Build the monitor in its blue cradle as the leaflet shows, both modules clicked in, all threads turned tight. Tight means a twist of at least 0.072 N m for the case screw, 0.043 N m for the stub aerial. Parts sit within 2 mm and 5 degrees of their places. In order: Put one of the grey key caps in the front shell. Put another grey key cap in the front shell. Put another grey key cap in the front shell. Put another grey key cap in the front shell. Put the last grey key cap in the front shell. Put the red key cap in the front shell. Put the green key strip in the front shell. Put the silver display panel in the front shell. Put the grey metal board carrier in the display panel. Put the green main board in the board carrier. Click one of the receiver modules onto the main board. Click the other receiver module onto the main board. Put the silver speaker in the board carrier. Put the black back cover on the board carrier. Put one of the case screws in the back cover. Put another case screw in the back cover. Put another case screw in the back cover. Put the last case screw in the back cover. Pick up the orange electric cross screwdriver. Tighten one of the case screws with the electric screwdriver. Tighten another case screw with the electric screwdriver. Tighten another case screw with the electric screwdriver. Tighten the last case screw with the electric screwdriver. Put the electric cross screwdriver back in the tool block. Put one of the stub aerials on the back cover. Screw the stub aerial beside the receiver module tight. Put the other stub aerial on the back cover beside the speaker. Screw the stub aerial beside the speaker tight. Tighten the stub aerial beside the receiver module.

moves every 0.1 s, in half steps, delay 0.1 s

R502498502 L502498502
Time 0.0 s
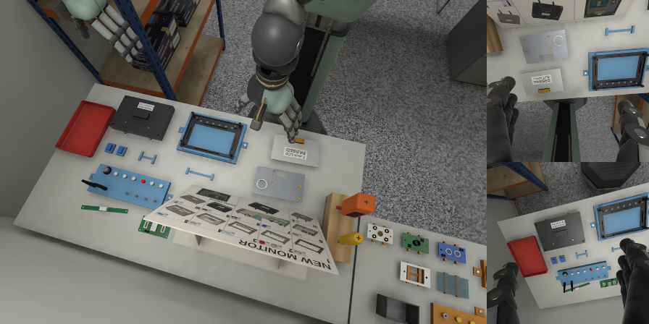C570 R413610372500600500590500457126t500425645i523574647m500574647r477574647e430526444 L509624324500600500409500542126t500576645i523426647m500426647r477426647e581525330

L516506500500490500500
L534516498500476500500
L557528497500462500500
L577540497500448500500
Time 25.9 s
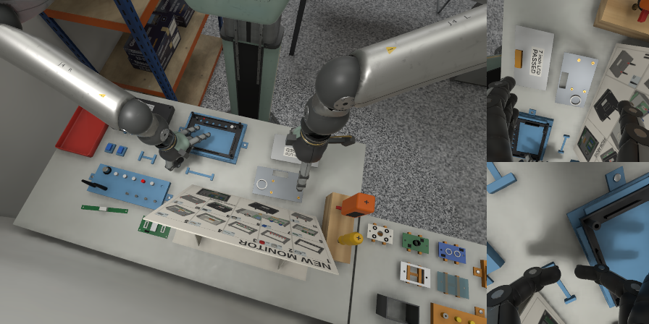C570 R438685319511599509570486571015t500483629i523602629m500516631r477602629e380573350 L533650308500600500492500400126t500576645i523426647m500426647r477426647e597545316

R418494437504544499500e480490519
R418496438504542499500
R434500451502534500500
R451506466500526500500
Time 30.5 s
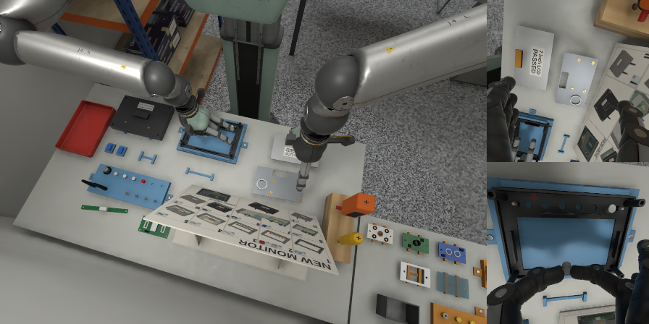C570 R468681348514599496596485476006t500487629i523589640m500510630r477589640e387585346 L533650308500600500492500400126t500576645i523426647m500426647r477426647e597545316

R570512566500526500500e580540463
R555524553500520500500
R527540529500512500500
R507538511
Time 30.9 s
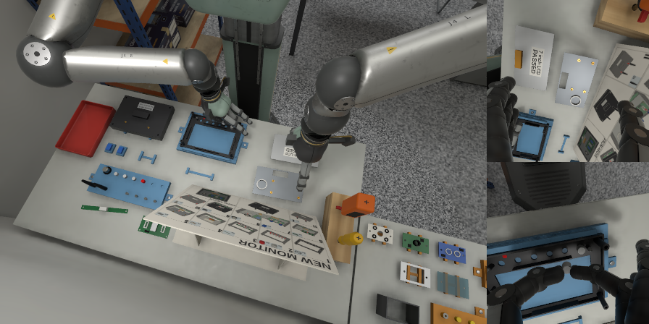C570 R478686356513599494592486465006t500487629i523589640m500510630r477589640e401595341 L533650308500600500492500400126t500576645i523426647m500426647r477426647e597545316

R498518502
hold
hold
hold
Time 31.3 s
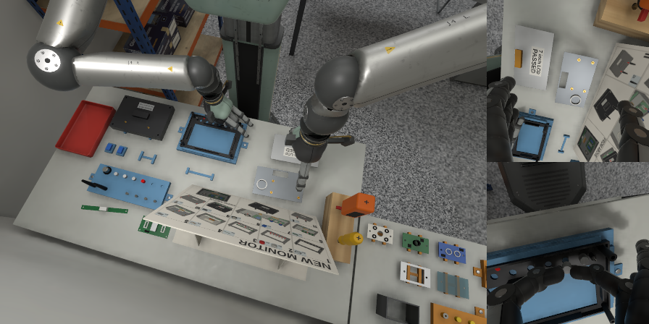C570 R478689356513599494592485464006t500487629i523589640m500510630r477589640e401596342 L533650308500600500492500400126t500576645i523426647m500426647r477426647e597545316

R499504504
R499508506
R499508504
R498504502
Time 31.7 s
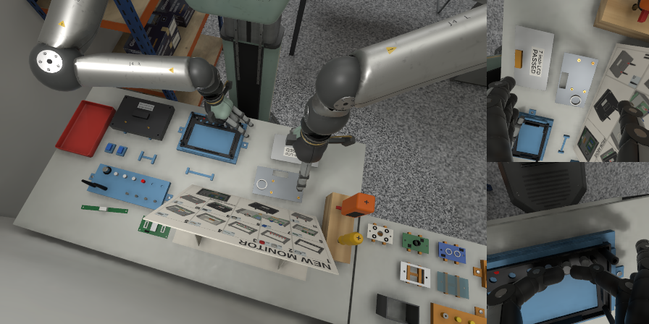C570 R478690357513599494592485464006t500487629i523589640m500510631r477589640e401598343 L533650308500600500492500400126t500576645i523426647m500426647r477426647e597545316

R498504502
R498504502
hold
hold
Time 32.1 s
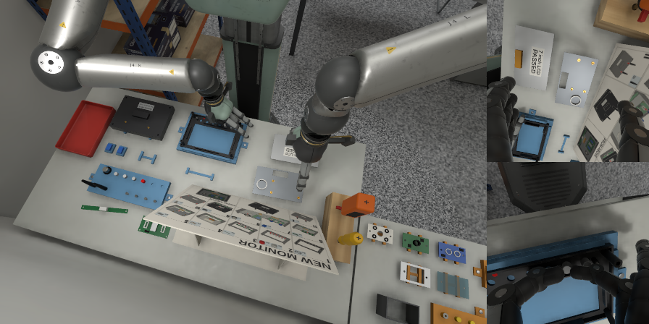C570 R478691357513599494592485464006t500487629i523589640m500510631r477589640e401598343 L533650308500600500492500400126t500576645i523426647m500426647r477426647e597545316

hold
Rt500501499m500498499
Rt500501500m500499500
Rt500499500m500501500
hold
Rt500498500m500502500
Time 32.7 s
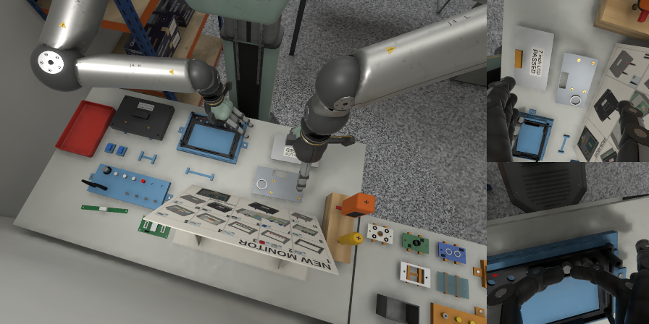C570 R478691357513599494592485464007t500486629i523589640m500511631r477589640e401598343 L533650308500600500492500400126t500576645i523426647m500426647r477426647e597545316

Ri500507495m500503500r500507495
Ri500510493r500510493
Ri500510492r500510492
R500492502i500507494r500507494
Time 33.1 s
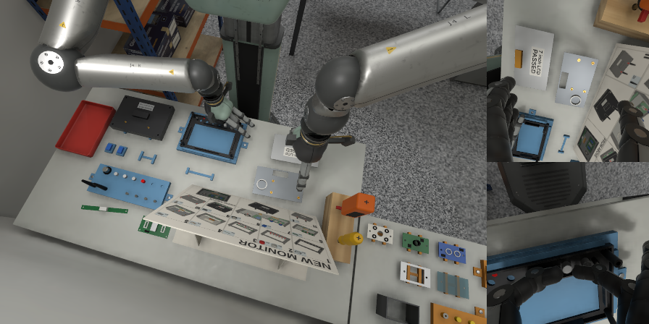C570 R478691357513599494592485464011t500485629i523598633m500513631r477598633e401598343 L533650308500600500492500400126t500576645i523426647m500426647r477426647e597545316

R498478502i500504496r500504496
R498476502i500503498r500503498
hold
Ri500504496r500504496
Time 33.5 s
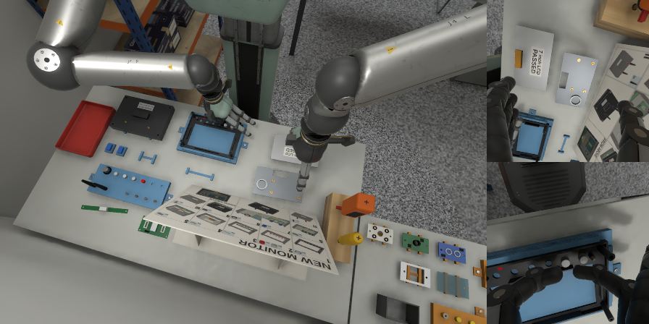C570 R478688357513599494592485464011t500485629i523599632m500513631r477599632e401596342 L533650308500600500492500400126t500576645i523426647m500426647r477426647e597545316

hold
hold
R498476502t500498500m500502500
R491454498500502500500
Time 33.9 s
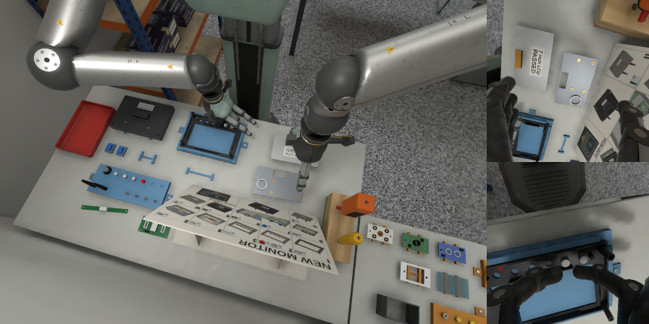C570 R478686357514599494592485464012t500484629i523602629m500514631r477602629e401595341 L533650308500600500492500400126t500576645i523426647m500426647r477426647e597545316

R465456479500508500500
R434470462500514500500e424458527
R417484449500518500500e407462544
R414496448500520498500e412474555
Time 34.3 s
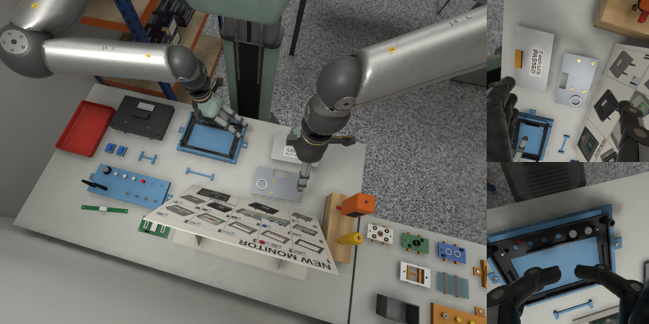C570 R464679348513599493588485454015t500483629i523602629m500515631r477602629e387586346 L533650308500600500492500400126t500576645i523426647m500426647r477426647e597545316

R412500446500520500500e417478558
R414500448500520500500e431478557
R416498447500520500500e439478555
R414500448500520500500e446482553
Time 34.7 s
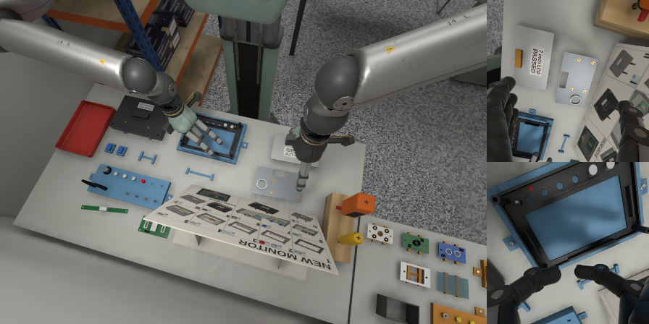C570 R447679337512599491581485443015t500483629i523602629m500515631r477602629e371582359 L533650308500600500492500400126t500576645i523426647m500426647r477426647e597545316

R416498447500520500500e457484547
R414498446500520500500e463484543
R414500446500520500500e470486538
R414500448500520500500e478488530
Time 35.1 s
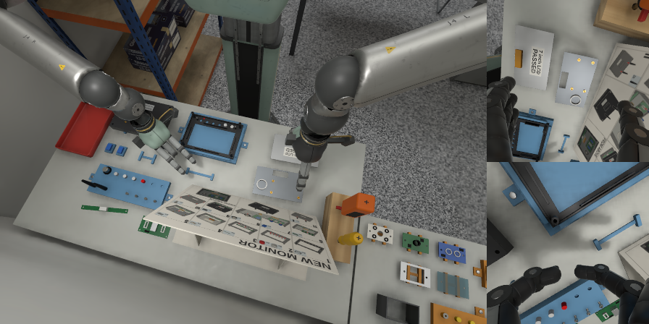C570 R428679325511599490571485431015t500483629i523602629m500515631r477602629e363578369 L533650308500600500492500400126t500576645i523426647m500426647r477426647e597545316

R416498447498520500500e483490524
R416498447498520500500e488494519
R417504449500518500500e494496510
R422512452500518500500e498500502
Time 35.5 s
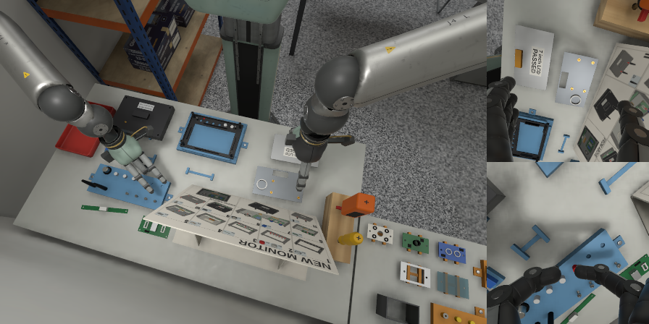C570 R409679313510599488560485421015t500483629i523602629m500515631r477602629e360576373 L533650308500600500492500400126t500576645i523426647m500426647r477426647e597545316

R447528467498512500500
R477540487498506500500
R494528499
R500508502
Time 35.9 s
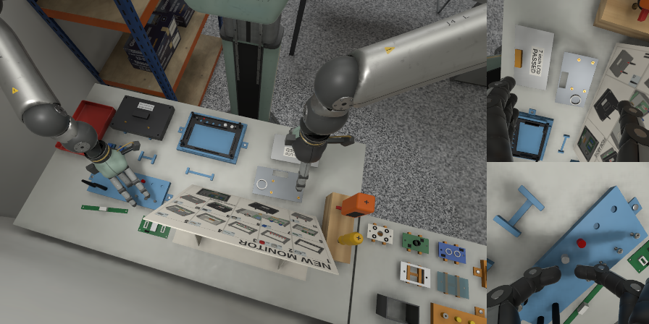C570 R401686308509599487555484418015t500483629i523602629m500515631r477602629e360579373 L533650308500600500492500400126t500576645i523426647m500426647r477426647e597545316

hold
hold
hold
hold
R502510502
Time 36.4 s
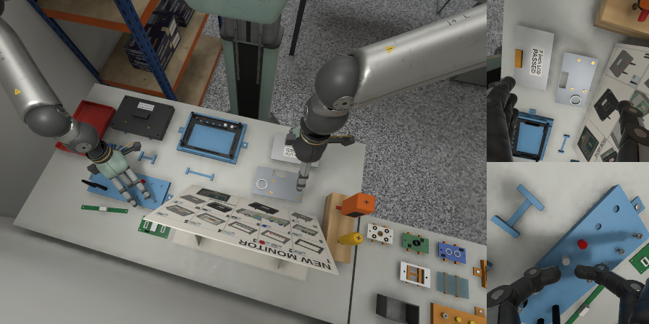C570 R401686308509599487555484418015t500483629i523602629m500515631r477602629e361579373 L533650308500600500492500400126t500576645i523426647m500426647r477426647e597545316

R502522502
R502522502
R500516502
R500508502
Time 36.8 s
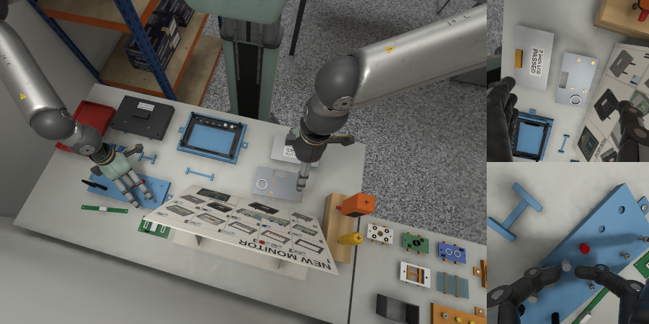C570 R402690308509599487555484418015t500483629i523602629m500515631r477602629e362582372 L533650308500600500492500400126t500576645i523426647m500426647r477426647e597545316

R500502502
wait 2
Rt500502500m500498500
Rt500506500m500495500
Rm500495500
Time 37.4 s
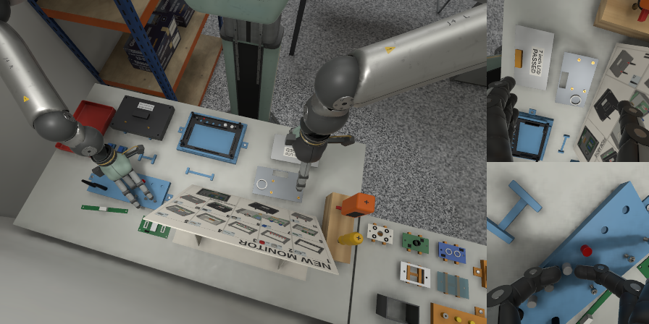C570 R402691308509599487555484418011t500485629i523602629m500514631r477602629e362582372 L533650308500600500492500400126t500576645i523426647m500426647r477426647e597545316

Rm500495500
Rt500501500m500498500
Rt500500499i500499501m500497498r500499501
Ri500496504m500496497r500496504
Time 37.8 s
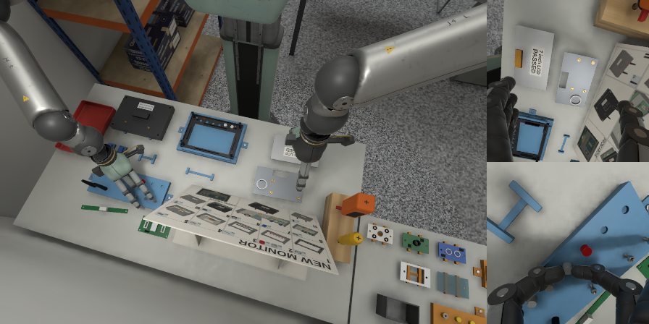C570 R402691308509599487555484418006t500487629i523602629m500511631r477602629e362582372 L533650308500600500492500400126t500576645i523426647m500426647r477426647e597545316

Rt500502499i500495504m500495498r500495504
Ri500494505r500494505
Ri500494505m500496499r500494505
Ri500494505r500494505
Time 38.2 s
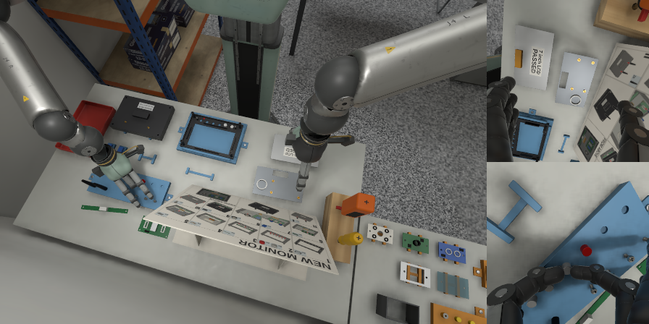C570 R402691308509599487555484418006t500487629i523596635m500510631r477596635e362582372 L533650308500600500492500400126t500576645i523426647m500426647r477426647e597545316

R500498502i500496503r500496503
R500486502i500500499r500500499
R500470502
R503450503i500499501r500499501
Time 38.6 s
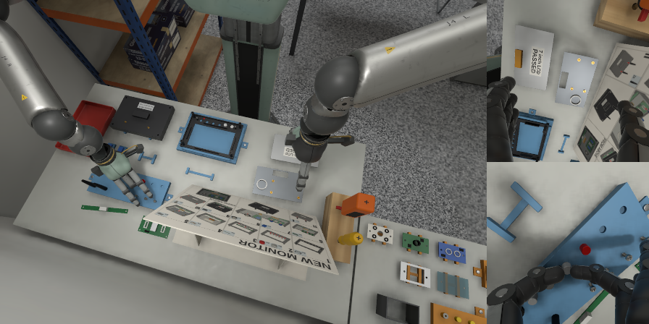C570 R402688308509599487555484418006t500487629i523593636m500510631r477593636e361581373 L533650308500600500492500400126t500576645i523426647m500426647r477426647e597545316

R510436510500496500500i500496503r500496503e493468504
R537448528500488500500e498474498
R564468549502482500500i500499500r500499500e501488496
R581484560502478500500i500499500r500499500e508500488
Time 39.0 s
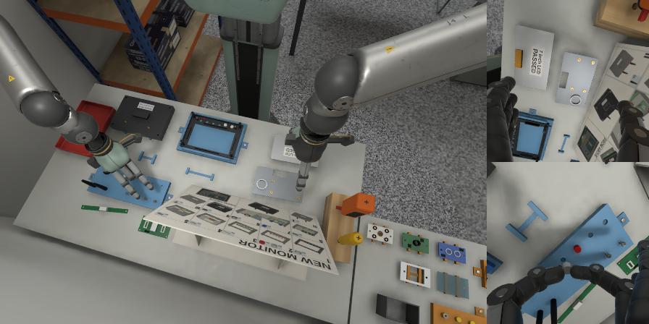C570 R412677315510599488563484424006t500487629i523590639m500510631r477590639e359575374 L533650308500600500492500400126t500576645i523426647m500426647r477426647e597545316

R583494559500476502500e510502481
R581500560500476500500
R584500561500476500500
R582498562500478500500
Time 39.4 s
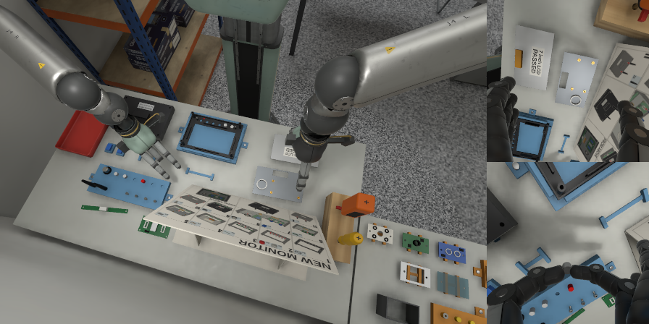C570 R428677326511599490574485435005t500487629i523589639m500510631r477589639e362577370 L533650308500600500492500400126t500576645i523426647m500426647r477426647e597545316

R582498563502476500500
R584498563502476500500
R581500560500478500500e542512450
R581500560500478500500
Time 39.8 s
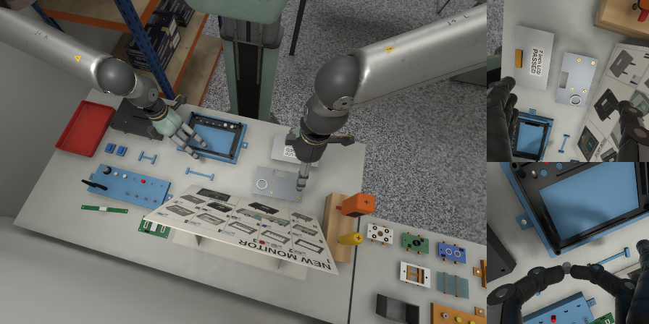C570 R446677340513599492585485449005t500487629i523589639m500510631r477589639e370580360 L533650308500600500492500400126t500576645i523426647m500426647r477426647e597545316

R581498560500476500500
R582500562502476500500
R581502560502478498500
R572520554500480500500
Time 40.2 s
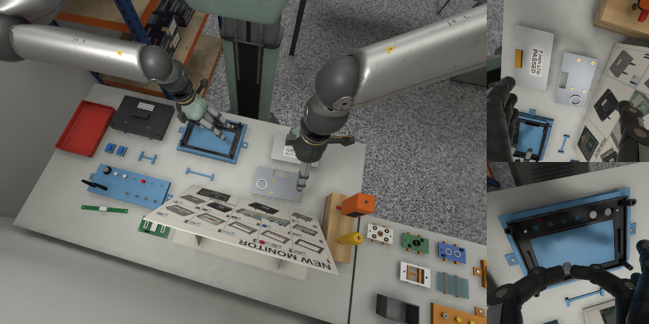C570 R466678354515599495593485466005t500487629i523589639m500510631r477589639e384586348 L533650308500600500492500400126t500576645i523426647m500426647r477426647e597545316

R560540548500482500500
R533550527500490500500e537542492
R510550510e510532506
R501532504
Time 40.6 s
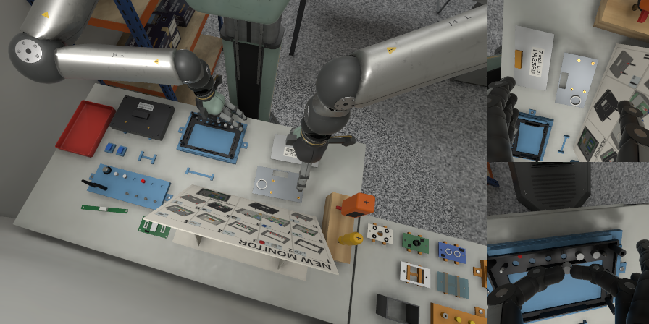C570 R473688359514599496595486472005t500487629i523589639m500510631r477589639e394595345 L533650308500600500492500400126t500576645i523426647m500426647r477426647e597545316

R497508503
hold
hold
R498504502
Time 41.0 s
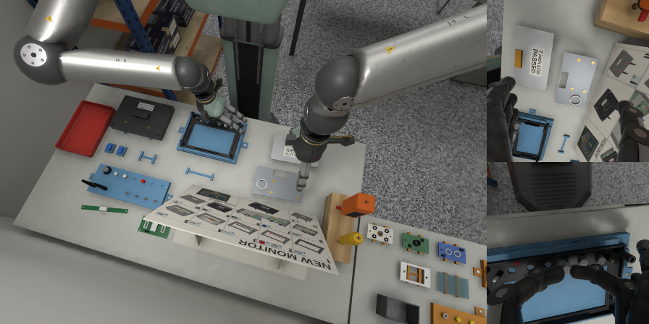C570 R472689359514599496595485472005t500487629i523589639m500510631r477589639e394596345 L533650308500600500492500400126t500576645i523426647m500426647r477426647e597545316

R498508502
R498506502
R498504500
R498504502
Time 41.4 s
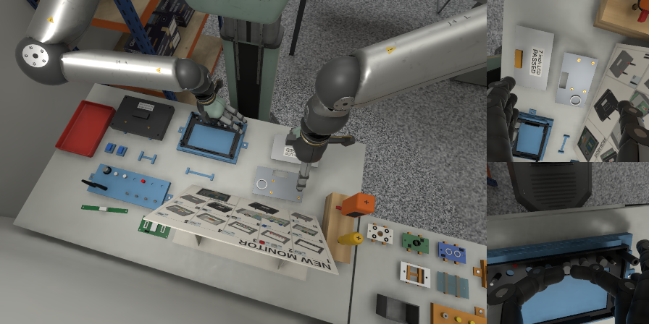C570 R472691359514599496595485472005t500487629i523589639m500510631r477589639e394597346 L533650308500600500492500400126t500576645i523426647m500426647r477426647e597545316

hold
R498500502
hold
R498500502
hold
Rt500502499m500498499
Rt500501500m500499500
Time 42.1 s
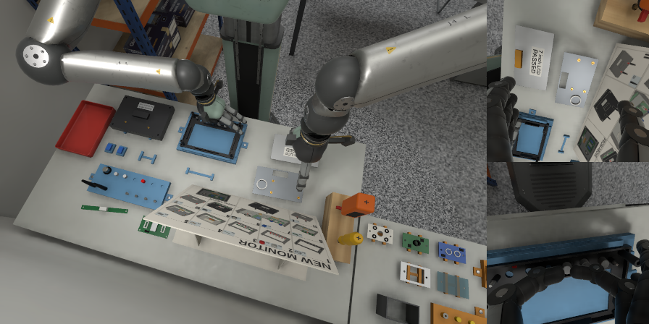C570 R472691359514599496595485472005t500487629i523589639m500510631r477589639e393597346 L533650308500600500492500400126t500576645i523426647m500426647r477426647e597545316

Rt500499500m500501500
hold
Rt500498500m500501500
Rt500497500i500506496m500503500r500506496
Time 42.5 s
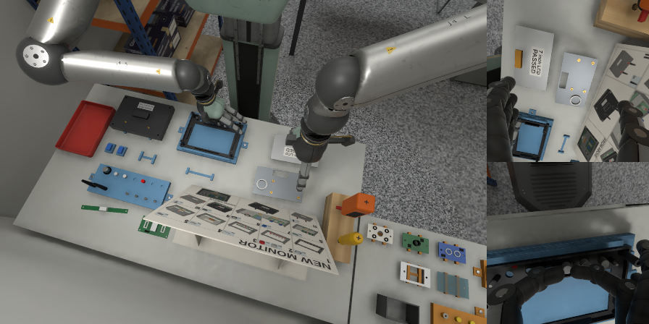C570 R472691359514599496595485472007t500486629i523589639m500511631r477589639e393597346 L533650308500600500492500400126t500576645i523426647m500426647r477426647e597545316

Rt500498500i500509494r500509494
Rt500499500i500509493r500509493
R500496502i500508494r500508494
R500486502
